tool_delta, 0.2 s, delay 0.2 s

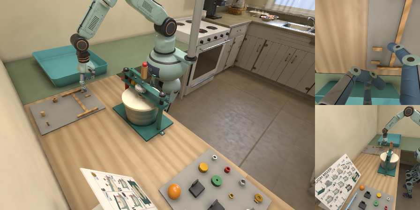R -384 568 850, -1 100 4, -97 0 -25, 88, tips 0 28 100, 62 23 147, -54 31 147. Base. Camera 661, 5 64 76, 100 -7 0

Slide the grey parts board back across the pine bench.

R493612489494498576501t500501502i500500500m500499500 B500500500
